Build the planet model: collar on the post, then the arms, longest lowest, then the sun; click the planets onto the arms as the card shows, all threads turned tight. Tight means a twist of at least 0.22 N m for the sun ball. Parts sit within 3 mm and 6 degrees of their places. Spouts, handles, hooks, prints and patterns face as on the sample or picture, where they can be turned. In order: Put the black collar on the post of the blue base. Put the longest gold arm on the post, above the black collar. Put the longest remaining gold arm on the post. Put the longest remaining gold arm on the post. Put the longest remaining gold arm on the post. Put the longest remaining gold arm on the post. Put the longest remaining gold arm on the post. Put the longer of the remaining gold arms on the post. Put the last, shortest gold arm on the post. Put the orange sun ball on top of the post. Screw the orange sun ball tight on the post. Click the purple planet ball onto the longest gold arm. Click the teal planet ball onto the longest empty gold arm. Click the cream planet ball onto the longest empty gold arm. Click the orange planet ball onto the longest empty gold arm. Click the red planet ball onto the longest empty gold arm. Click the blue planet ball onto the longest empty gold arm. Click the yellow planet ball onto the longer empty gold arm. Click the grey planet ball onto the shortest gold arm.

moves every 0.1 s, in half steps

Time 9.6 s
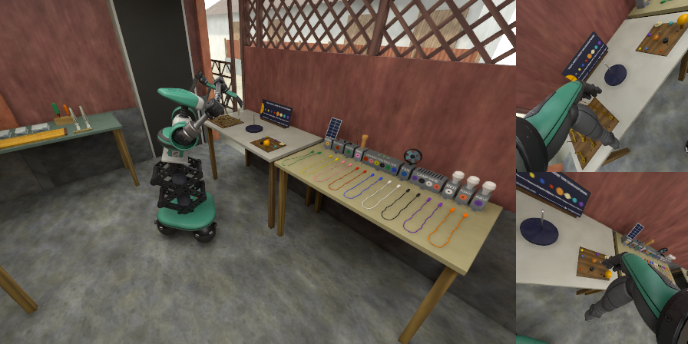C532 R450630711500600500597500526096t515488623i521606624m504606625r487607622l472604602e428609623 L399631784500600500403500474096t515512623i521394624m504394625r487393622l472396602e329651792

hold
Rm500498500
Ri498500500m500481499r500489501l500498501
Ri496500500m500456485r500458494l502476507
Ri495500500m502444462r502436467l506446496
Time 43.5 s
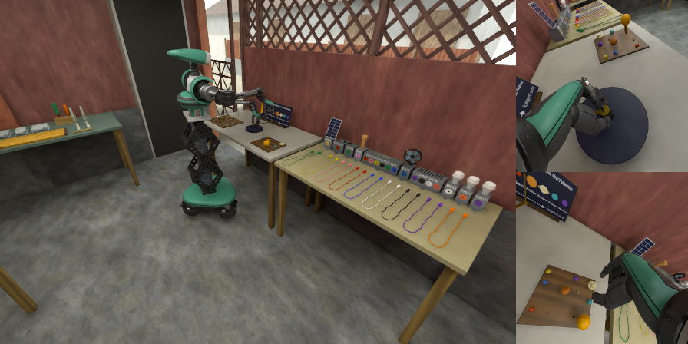C532 R522647711500600500591500542020t515522625i515572625m506543574r490540566l478539560e451594630 L491702800477594476430501572019t515470624i524436625m507437623r490457556l478458551e407641814

L497490500t500502500i500498500m500498500
L498468499t500504500i500497500m500496501
L500442500i500497500m500497500
L500416500i500498500
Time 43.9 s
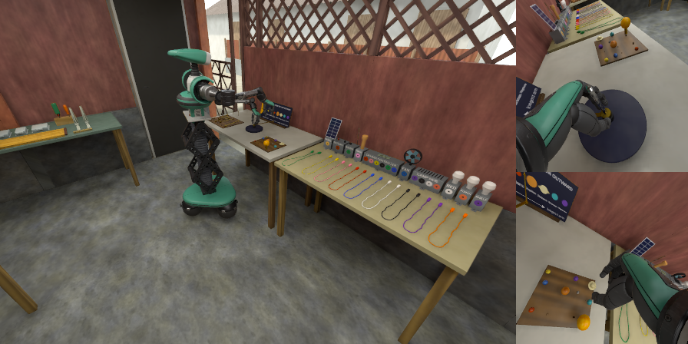C532 R522647711500600500591500542020t515522625i515572625m506543574r490540566l478539560e451594630 L490696800477594476430500571026t515473624i524432625m507433624r490457556l478458551e405642815

L500398500t500502500r500500503l500500502
L497390500m500500501r500503506l501502505
L487390503m500499501r500502504l501503506
L467396509501498498500i499500500r500502506l501501503
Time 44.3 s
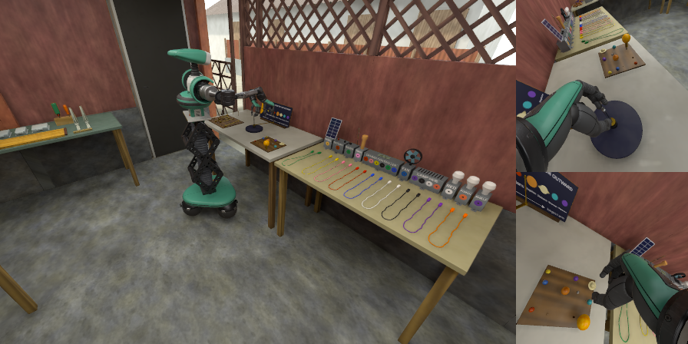C532 R522647711500600500591500542020t515522625i515572625m506543574r490540566l478539560e451594630 L489674800477595477430501571028t515475624i524432625m507432625r490459561l478460555e404641819

L446412515504498495500r500501505l500500502
L420450522505498494500l500500502
L402490529506498492500
L395526531506496492500r500500501
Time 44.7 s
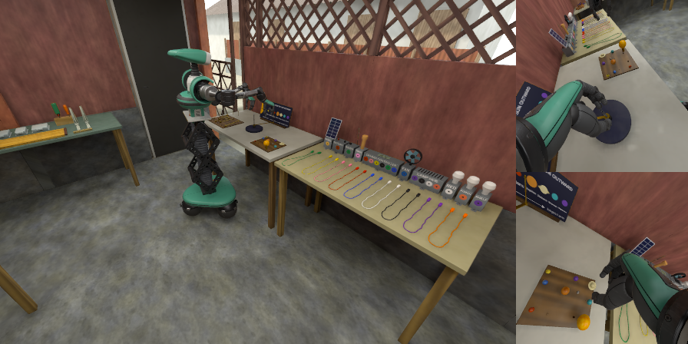C532 R522647711500600500591500542020t515522625i515572625m506543574r490540566l478539560e451594630 L478663804482596480429501570028t514475624i523431625m507432625r490460565l478460558e390647826

L401546530506498492500l501500501
L406558527508498494500
L409562526508498494500
L409564526506498492500l500501501
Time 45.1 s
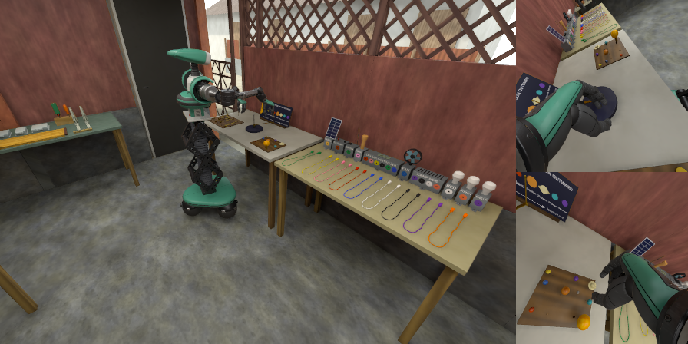C532 R522647711500600500591500542020t515522625i515572625m506543574r490540566l478539560e451594630 L458672810488598485427502568029t514475624i523431625m507432625r490460566l479460559e366654829

L409564526506498492500
L410564528506498492500
L412562526506498492500
L412562526508498494500e396492472
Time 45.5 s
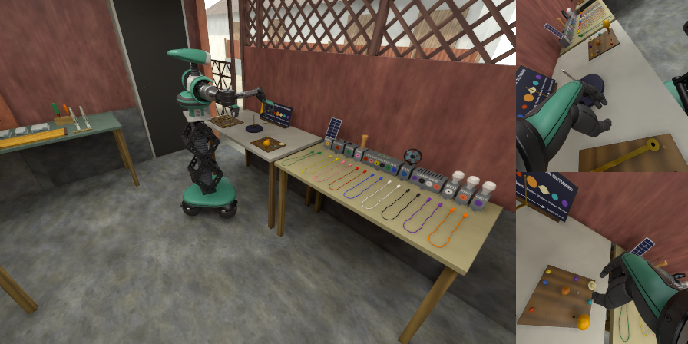C532 R522647711500600500591500542020t515522625i515572625m506543574r490540566l478539560e451594630 L437687817496599489425504566029t514475624i523431625m507432625r490460566l479461560e342654827

L413562525508498494500e403488465
L417558520505498494500e412484462
L424548511505498494500e423482461
L443530495
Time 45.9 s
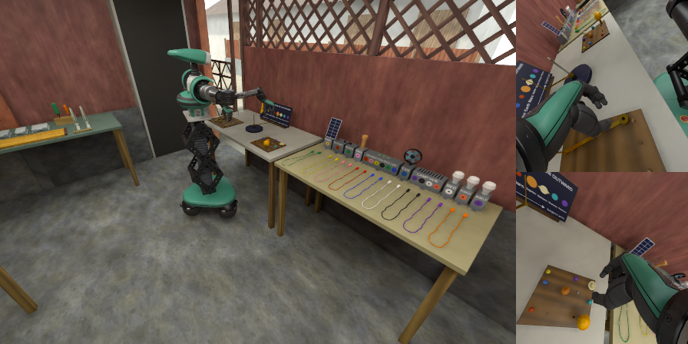C532 R522647711500600500591500542020t515522625i515572625m506543574r490540566l478539560e451594630 L422698821501600493424505565029t514475624i523431625m507432625r490460566l479461560e324651819

L463512483
L483502483
hold
hold
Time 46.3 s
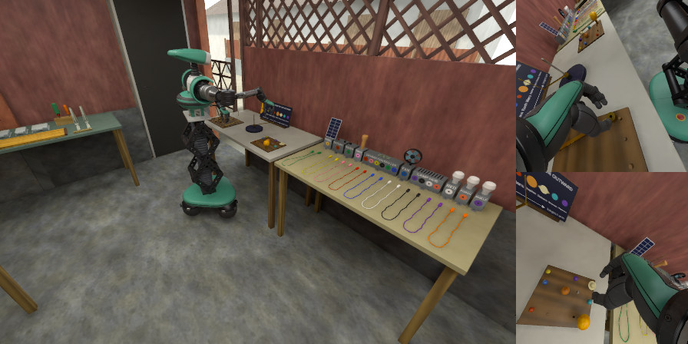C532 R522647711500600500591500542020t515522625i515572625m506543574r490540566l478539560e451594630 L415700819502600495424505565029t514475624i523431625m507432625r490460566l479461560e318650815

hold
hold
hold
hold
L500524503500498500500
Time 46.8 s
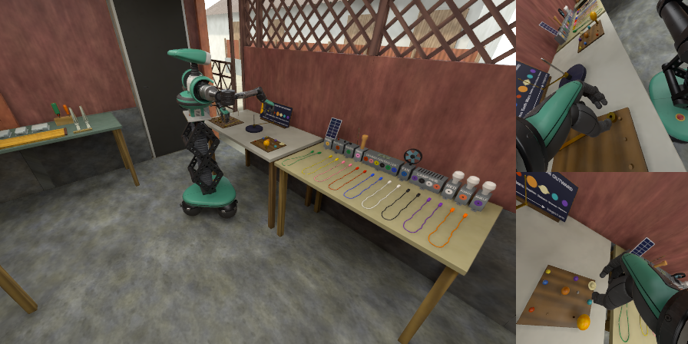C532 R522647711500600500591500542020t515522625i515572625m506543574r490540566l478539560e451594630 L415700819501600494424505565029t514475624i523431625m507432625r490460566l479461560e319650816

L499546507
L498550506
L499540502501500498500
L500524500
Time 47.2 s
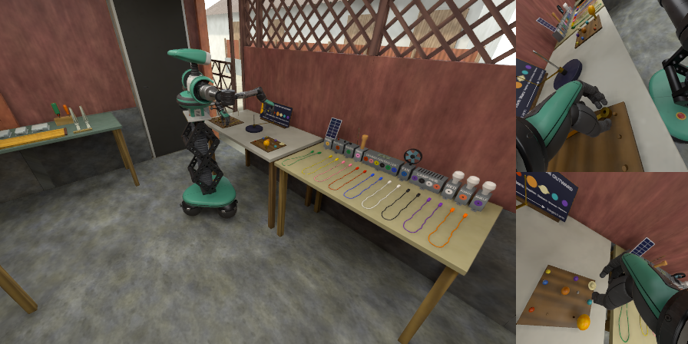C532 R522647711500600500591500542020t515522625i515572625m506543574r490540566l479539560e451594630 L415710819501600494424505564029t514475624i523431625m507432625r490460566l479461560e320651814

L500508500
Lt500497500i500503500m500502500
Lt500492500i500508500m500508500
Lt500493500i500507500m500506500
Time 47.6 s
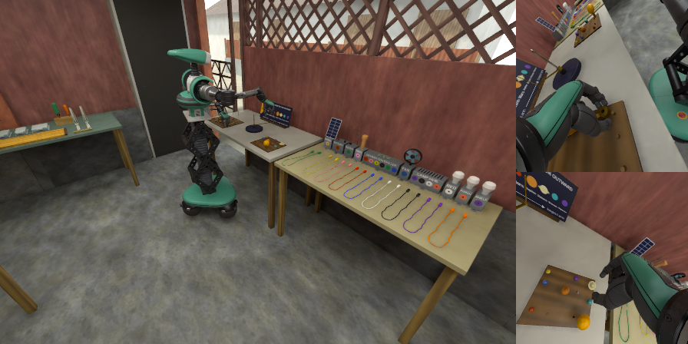C532 R522647711500600500591500542020t515522625i515572625m506543574r490540566l478539560e451594630 L415710819502600495424505564027t515475624i523433625m507432625r490460566l479461560e320651814

Lt501490498i500504499m500503499r500500499l500500499
Lt502480494i499508497m499507497r500500497l501500498
Lt503469488i498513495m499513494l501500497
Lt503474489r500500497
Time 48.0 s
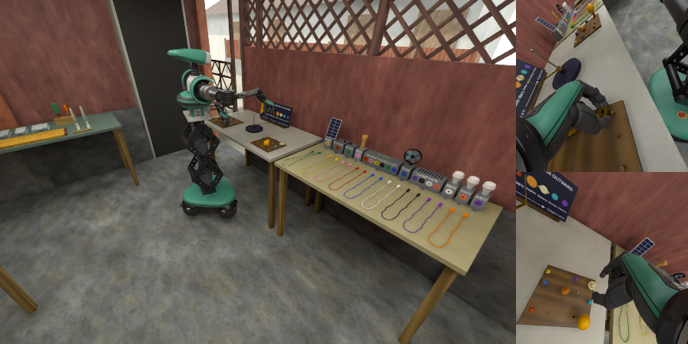C532 R522647711500600500591500542020t515522625i515572625m506543574r490540566l478539560e451594630 L415711819502600495424505564015t516467624i524438625m506436625r490460564l479461558e320651814

Lt501481493i498510497m500512495r500500497l501499497
Lr500500497
Lr500500497l500499498
Lr500500497l500500498
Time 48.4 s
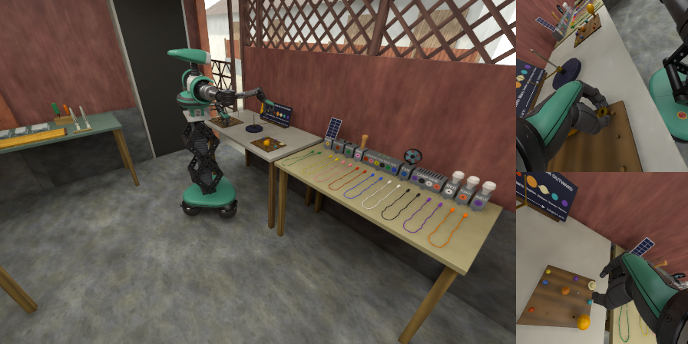C532 R522647711500600500591500542020t515522625i515572625m506543574r490540566l478539560e451594630 L415711819502600495424505564015t516467624i523439625m506436625r490460561l479460555e320651814

L500498500
L504484498505500497500r500499497l500499498
L515466494512500492500
L541454487509498492500
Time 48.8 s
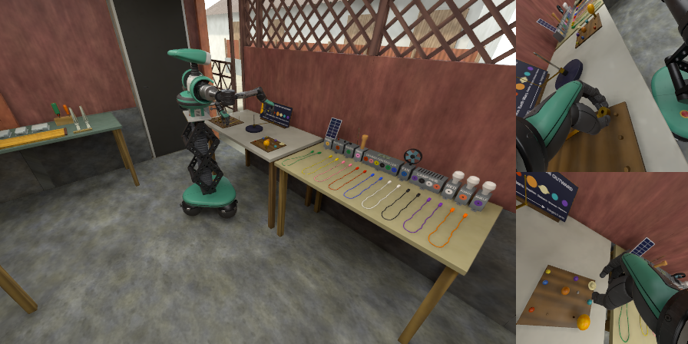C532 R522647711500600500591500542020t515522625i515572625m506543574r490540566l479539560e451594630 L416709819503600497424504564015t516468624i523439625m507436625r490460558l479460553e319651814

L571450483r499499499l500499499
L589446479500496500500e572530522
L592446479e582530520
L592446479500496500500i499509497r500498499e586526518
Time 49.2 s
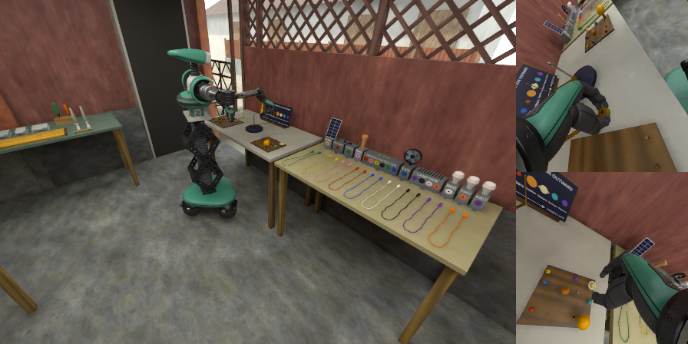C532 R522647711500600500591500542020t515522625i515572625m506543574r490540566l478539560e451594630 L433697815505600500422504563015t515468624i523439625m507436625r490459557l478458551e331656818

L592444479e591520518
L590444478500496497500t501479493i499510497m499513495e595516513
L592444479t501476491i498511496m499514494e598510510
L592446479500496500500t501481493i498509497m499512495l500500499e601506505
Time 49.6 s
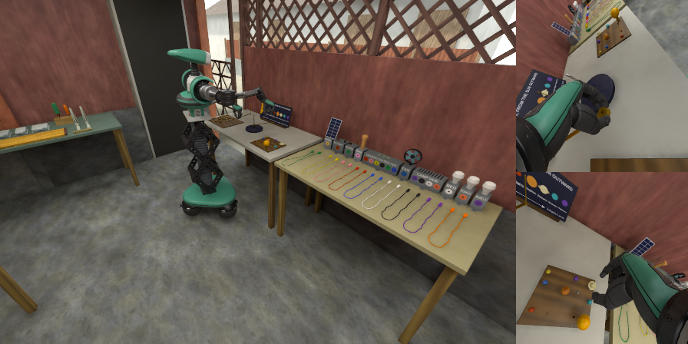C532 R522647711500600500591500542020t515522625i515572625m506543574r490540566l478539560e451594630 L452686811506600500421504561014t515468624i524440625m506437625r490457556l478458551e351659821

L592446479t501478491i498509496m499513494
L592446479501496498500t501479492i498508497
L592444479500496497500t502478492i498509497
L592444479t502475490i498511496m500515493
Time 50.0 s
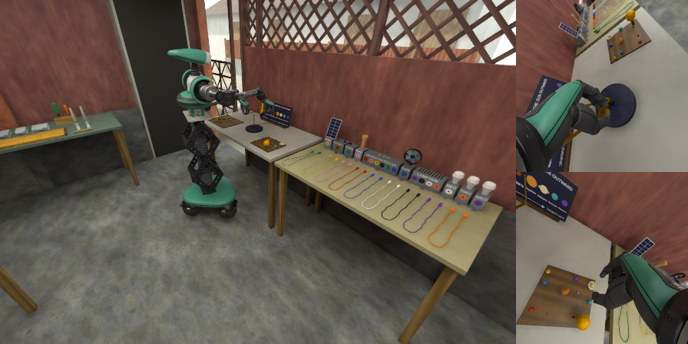C532 R522647711500600500591500542020t515522625i515572625m506543574r490540566l478539560e451594630 L471674807505600501420504559014t515467624i524440624m505437625r490457556l478458550e373657821

L592446479500496497500t502472488i498512495m500516492
L586454480
L574466482i498512496
L547494489500498500500i498511496
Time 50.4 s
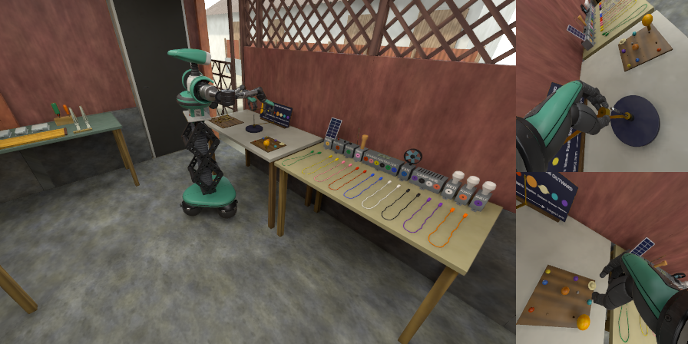C532 R522647711500600500591500542020t515522625i515572625m506543574r490540566l478539560e451594630 L489665802506600501419504558014t515467624i524441624m505437625r490457556l478458550e391651819

L522518495
L504522498
Lt501479492i498508497m501513494
Lt501482494i498507498
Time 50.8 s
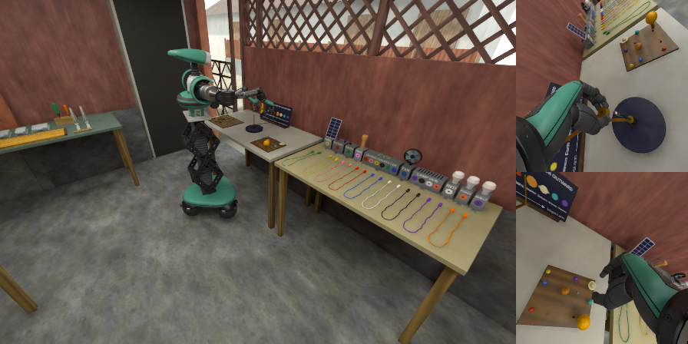C532 R522647711500600500591500542020t515522625i515572625m506543574r490540566l478539560e451594630 L491668801505600501418504558014t515467624i524440624m505437625r490457556l478458550e393651818

hold
L500500500501500498500t501481493m499512495
hold
hold
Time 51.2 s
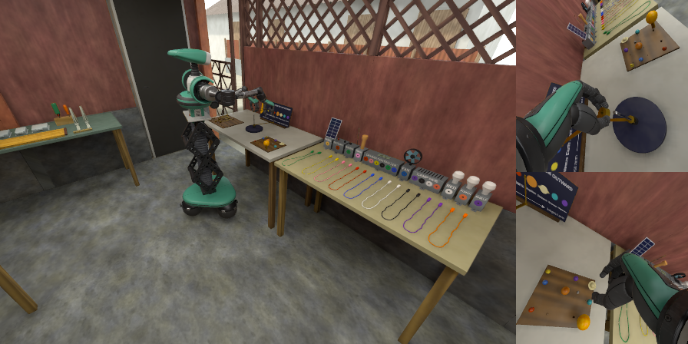C532 R522647711500600500591500542020t515522625i515572625m506543574r490540566l479539560e451594630 L492668802506600501418504558014t514468624i523440624m506437625r490457556l478458550e392651818

hold
L498500499501500498500
L495502493505500497500
L493502489508500496500
